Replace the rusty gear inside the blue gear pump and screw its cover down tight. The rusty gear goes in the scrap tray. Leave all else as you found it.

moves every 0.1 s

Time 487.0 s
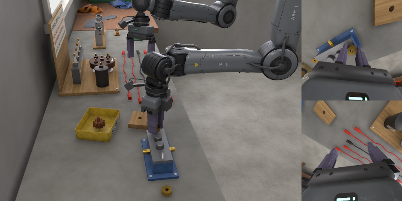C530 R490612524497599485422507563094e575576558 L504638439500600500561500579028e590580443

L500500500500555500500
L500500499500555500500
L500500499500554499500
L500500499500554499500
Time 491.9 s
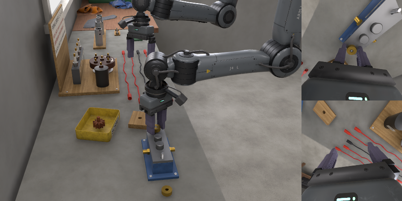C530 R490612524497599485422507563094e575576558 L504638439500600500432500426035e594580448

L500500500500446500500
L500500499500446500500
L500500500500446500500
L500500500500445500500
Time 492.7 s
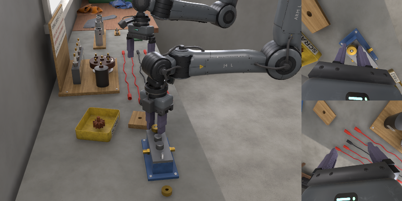C530 R490612524497599485422507563094e575576558 L505638439501600499580499441035e592580444

L500500500500446501500e488500497
L500500500500446500500
L499500500500446500500
L500500500500445500500
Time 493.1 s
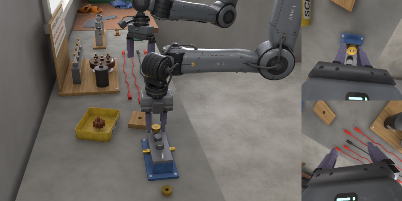C530 R490612524497599485422507563094e575576558 L504638439500600500598500520035e587579443

L500500500500445500500e492499496
L500500499500446500500e497500497
L501500500500446500500e499500498
L500500500500446500500e499499499
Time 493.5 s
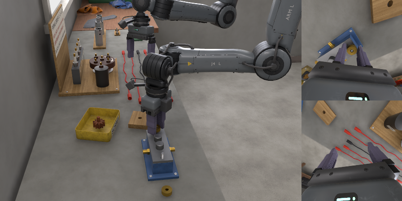C530 R490612524497599485422507563094e575576558 L505638439500600500551500586035e585579442

L500500500500446500500e500499500
L500500500500449500486e500500500
L500500500500465500500
L500500500500483500500
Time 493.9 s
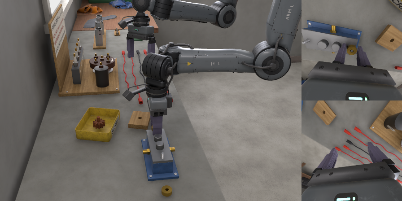C530 R490612524497599485422507563094e575576558 L505638439500600500483500599032e584579442

L500500500500494500500e502500500
hold
hold
hold
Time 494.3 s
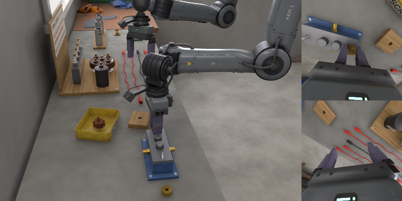C530 R490612524497599485422507563094e575576558 L505638439500600500478500597028e585579442

L500500500500500500490
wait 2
L500500500500512500500
L500500500500526500500
L500500500500540500500
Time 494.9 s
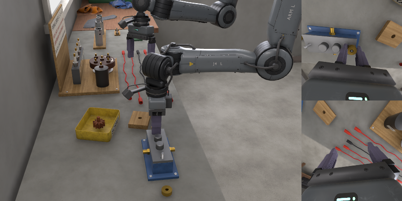C530 R490612524497599485422507563094e575576558 L505638439500600500505500600028e586579442

L500500500500550500500
L500500500500553500500
L500500500500554500500
L500500500500554500500
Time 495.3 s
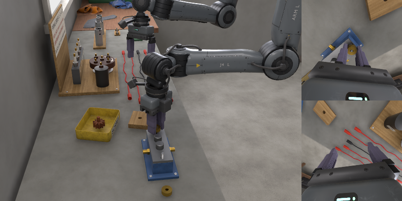C530 R490612524497599485422507563094e575576558 L505638439500600500576500565028e591580444

L500500500500555499500
L500500500500555499500
L500500500500554500500
L500500500500554500500
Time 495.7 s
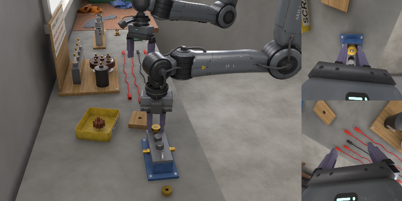C530 R490612524497599485422507563094e575576558 L505639439500600500600500497028e594580445

L500500500500554499500
L500500500500554499500
L500500500500554499500
L500500500500554500500
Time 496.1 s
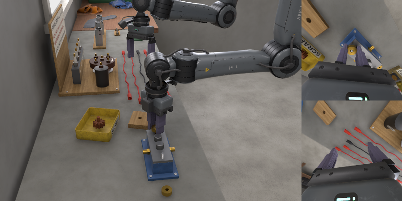C530 R490612524497599485422507563094e575576558 L505639439500600500557500418028e595580447

L500500500500555500500
L500500500499555500500
L500500500499554500500
L500500500499554500500
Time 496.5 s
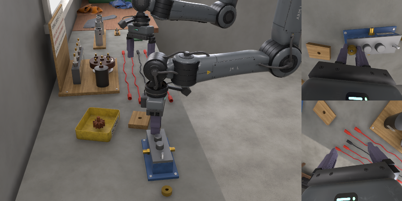C530 R490612524497599485422507563094e575576558 L505639439500600500477500403028e594580449

L500500500499554500500
L500500500499555500500
L500500500500555500500
L500500500500554500500
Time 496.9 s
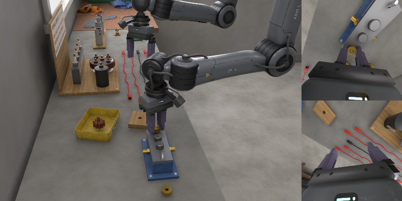C530 R490612524497599485422507563094e575576558 L505639439500600500412500453028e591580450

L500500500499554500500e486499500
L500500500500554500500
L500500500500554500500
L500500500500554500500e492499498
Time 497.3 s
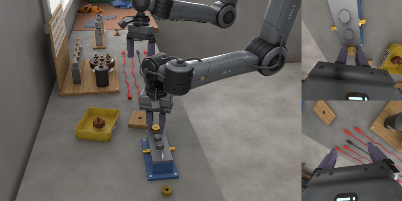C530 R490612524497599485422507563094e575576558 L505639439500600500406500534028e584579451

L500500500500554500500e499499498
L500500500500554500500e501500498
L500500500500555500500e500501500
L500500500500555500500e499501500
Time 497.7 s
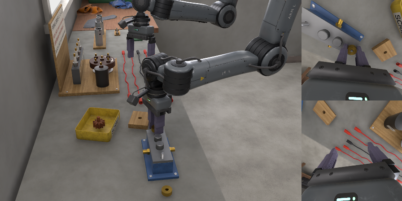C530 R490612524497599485422507563094e575576558 L505639439500600500462500592028e584579450

L500500500500551500510e500500499
L500500500500535500507
L500500500500517500500
Le502501500
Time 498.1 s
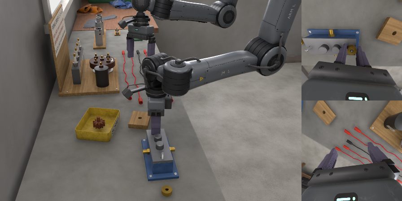C530 R490612524497599485422507563094e575576558 L505639439500600500505500600036e583579450

L500500500500501500500
hold
hold
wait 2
L500500500500488500500
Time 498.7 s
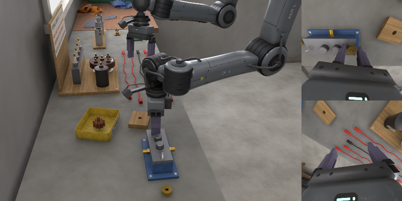C530 R490612524497599485422507563094e575576558 L505639439500600500505500600035e584579450

L500500500500474500500
L500500500500460500500
L500500500500450500500
L500500500500447500500
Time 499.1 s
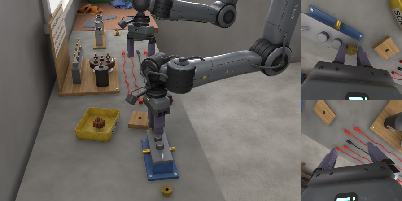C530 R490612524497599485422507563094e575576558 L504639439500600500450500587035e588580450

L500500500499446500500
L500500500499445500500
L500500500500445501500
L500500500500446501500
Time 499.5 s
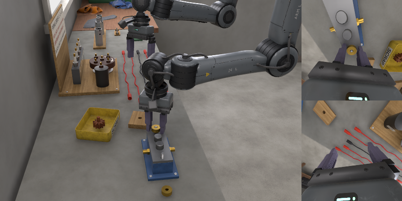C530 R490612524497599485422507563094e575576558 L504639439500600500402500521035e592580449

L500500500500446500500
L500500500500446500500
L500500499499446500500
L500500499499446500500
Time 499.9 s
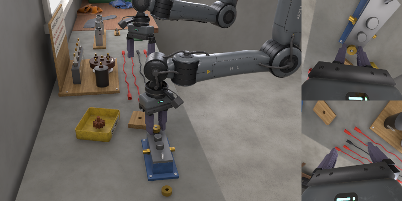C530 R490612524497599485422507563094e575576558 L505639439500600500419500442035e594580448

L500500500500446500500
L500500501500446500500
L500500500500446500500
L500500499500446500500
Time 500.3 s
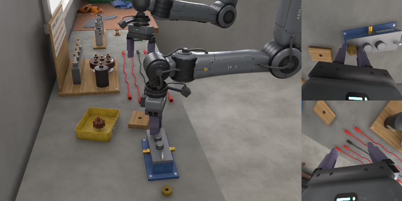C530 R490612524497599485422507563094e575576558 L504639439500600500488500401035e594580446

L500500500500445500500
L500500501500446500500
L500500500499446500500
L500500500499446500500
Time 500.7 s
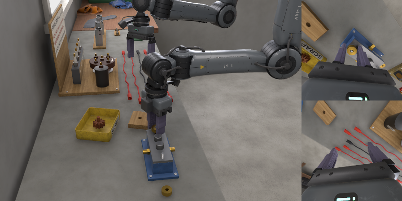C530 R490612524497599485422507563094e575576558 L505639439500600500566499425035e592580445

L500500500500446500500
L500500500500446500500
L500500500500446500500
L500500499500445500500e485499496
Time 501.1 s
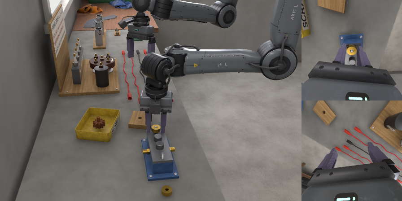C530 R490612524497599485422507563094e575576558 L505639439500600500600500499035e589580444

L500500500500446500500
L499499500499446500500e492499497
L500500500499446500500e498499498
L501501500500446500500e500500500
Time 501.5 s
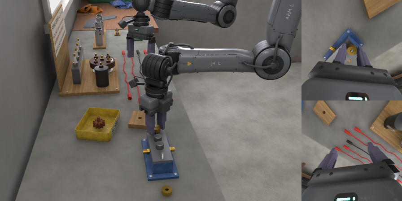C530 R490612524497599485422507563094e575576558 L505639439500600499568500573035e585579442

L500500500500445500500e500501500
L500500500500445500500e500500499
L500500500500449500484e501500500
L500500500500465500500
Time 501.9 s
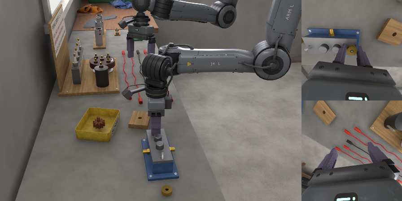C530 R490612524497599485422507563094e575576558 L505639439500600500493500600035e585579442

L500500500500483500500
hold
L500500500500499500500
hold
hold
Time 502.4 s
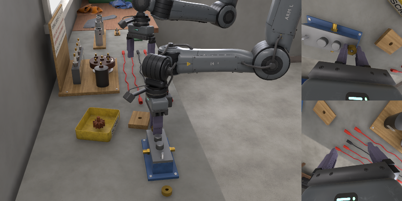C530 R490612524497599485422507563094e575576558 L505639439500600500478500598028e584579442

hold
hold
L500500500500512500500
L500500500500526500500
L500500500500539500500
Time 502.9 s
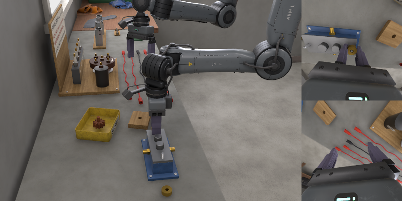C530 R490612524497599485422507563094e575576558 L505639439500600500505500600028e585579443

L500500500500547500500
L500500500500551500500
L500500500500552500500
L500500500500552500500
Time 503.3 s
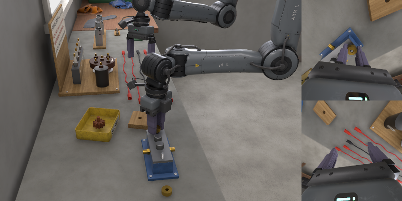C530 R490612524497599485422507563094e575576558 L505639439500600500574500568028e590580444

L500500500500552500500
L500500500500551500500
L500500500500551500500
L500500500500552500500
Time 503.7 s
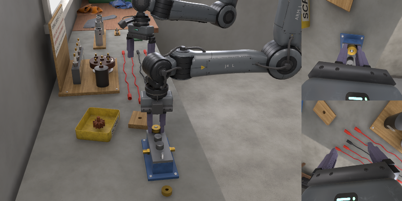C530 R490612524497599485422507563094e575576558 L505639439500600500600500495028e593580445

L500500500500552500500
L500500500500552499500
L500500500500551499500
L500500500500552499500
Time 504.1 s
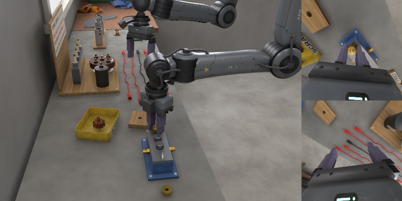C530 R490612524497599485422507563094e575576558 L504639439500600500566500425028e595580447

L500500500500552499500
L500500500500551499500
L500500500500551499500
L500500500500552499500
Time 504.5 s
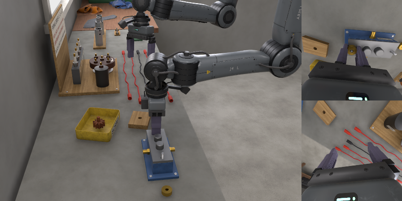C530 R490612524497599485422507563094e575576558 L504639439500600500503500400028e594580448

L500500500500552500500
L500500500500552500500
L500500500500552500500
L500500500500552500500
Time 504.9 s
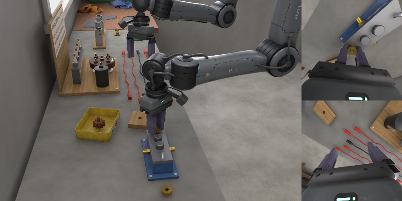C530 R490612524497599485422507563094e575576558 L505639439500600500423500436028e592580449

L500500500500552500500e487499501
L500500500500551500500
L500500500500551500500
L500500500500552500500
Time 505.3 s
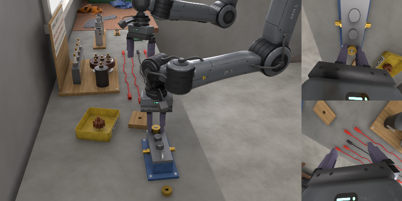C530 R490612524497599485422507563094e575576558 L505639439500600500401500510028e586579450

L500500500500550500500
L500500500500538500500e496500500
L500500500500526500500
L500500500500522500500e501500500
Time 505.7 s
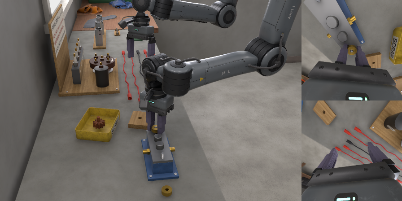C530 R490612524497599485422507563094e575576558 L505639439500600500417500557028e583579450

L500500500500521500500
L500500500500521500500e501500500
L500500500500520500500
L500500500500499500500
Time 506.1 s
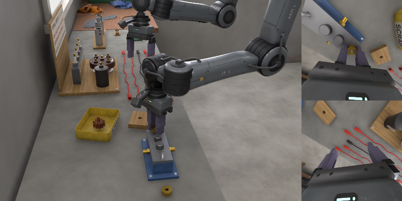C530 R490612524497599485422507563094e575576558 L505639439500600500438500578028e584579449

hold
hold
hold
hold
L500500500500505500500
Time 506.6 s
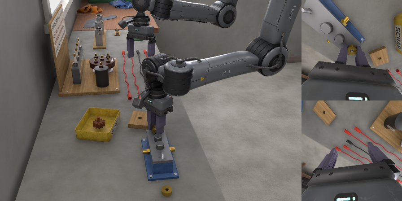C530 R490612524497599485422507563094e575576558 L505639439500600500433500574028e584579449

L500500500500511500500
L500500500500514500500
L500500500500515500500e501500500
L500500500500514500500
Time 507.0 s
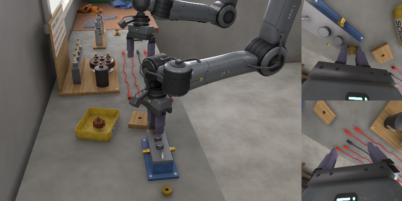C530 R490612524497599485422507563094e575576558 L505639439500600500445500584028e584579449

L500500500500512500500
L500500500500508500500
hold
hold
L500500500500503500510
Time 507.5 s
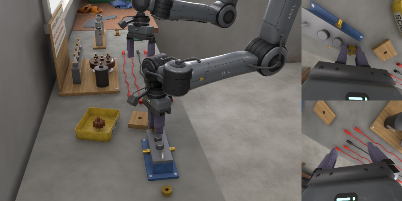C530 R490612524497599485422507563094e575576558 L505639439500600500453500588028e584579449

L500500500500503500507
hold
hold
hold
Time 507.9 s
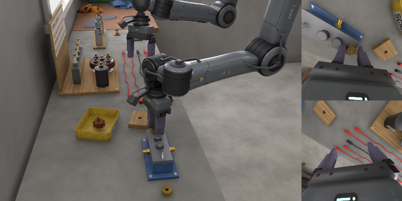C530 R490612524497599485422507563094e575576558 L505639439500600500454500589038e584579449

hold
L500495500e503500507
L500486500e503499518
L500480499499498502512e505499520
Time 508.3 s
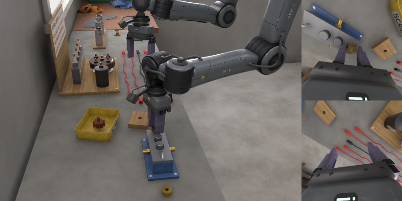C530 R490612524497599485422507563094e575576558 L505636439500600500455500589035e584579453

L499478496498494506500e510500511
L500484490498485506500
L501494485500474504500
L501500480502464502500
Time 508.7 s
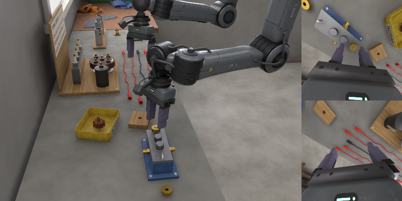C530 R490612524497599485422507563094e575576558 L504630436493600498436497576047e589579455

L503502476503457501500
L503502475503453502500
L503502475503452502500
L503502474503452502500
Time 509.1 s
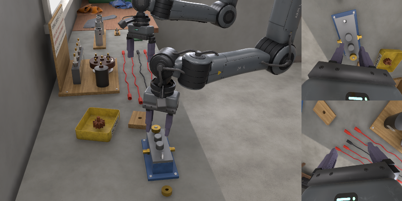C530 R490612524497599485422507563094e575576558 L506631425493600497402493517047e592579452

L502501474503452502500
L503502474504452502500
L503502474504452502500
L503502475503452502500
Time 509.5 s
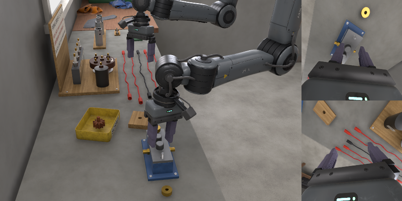C530 R490612524497599485422507563094e575576558 L507631413492600498417492445047e592580451

L502502474503453502500
L503502474504453502500
L503502474504452502500
L503503474504452502500
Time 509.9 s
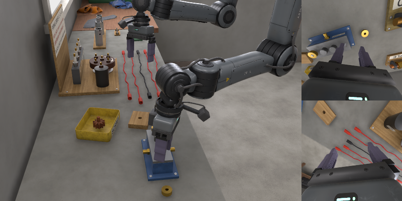C530 R490612524497599485422507563094e575576558 L508632402491600497476495403047e591580449

L503505474504453501500
L504513476504456498500
L504522480504461493500
L504525485504471493500
